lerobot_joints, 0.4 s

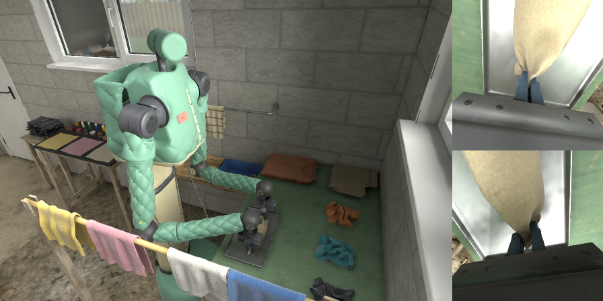R joints -5 14 -18 111 12 -102 -68, 530 -185 825, 0 0 -100, 100 1 0, 13. L joints -6 -4 -18 108 -6 -103 -74, 527 53 824, 0 0 -100, -100 0 0, 3. Torso joints 946. Base. Camera 836 -1029 1974, -37 77 -53, 92 40 -6
{"right_j1.pos": -4.7, "right_j2.pos": 14.1, "right_j3.pos": -17.9, "right_j4.pos": 111.3, "right_j5.pos": 12.0, "right_j6.pos": -101.6, "right_j7.pos": -68.4, "right_grip.pos": 12, "left_j1.pos": -6.1, "left_j2.pos": -4.0, "left_j3.pos": -17.7, "left_j4.pos": 107.9, "left_j5.pos": -6.0, "left_j6.pos": -102.9, "left_j7.pos": -74.0, "left_grip.pos": 2, "t1.pos": 945.6, "forward.pos": 0.0, "left.pos": 0.0, "turn_left.pos": 0.0}

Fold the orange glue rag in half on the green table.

{"right_j1.pos": -4.7, "right_j2.pos": 14.1, "right_j3.pos": -18.0, "right_j4.pos": 111.2, "right_j5.pos": 12.0, "right_j6.pos": -101.5, "right_j7.pos": -68.4, "right_grip.pos": 50, "left_j1.pos": -6.0, "left_j2.pos": -4.0, "left_j3.pos": -17.8, "left_j4.pos": 107.8, "left_j5.pos": -6.1, "left_j6.pos": -103.2, "left_j7.pos": -73.9, "left_grip.pos": 50, "t1.pos": 945.6, "forward.pos": 0.0, "left.pos": 0.0, "turn_left.pos": 0.0}
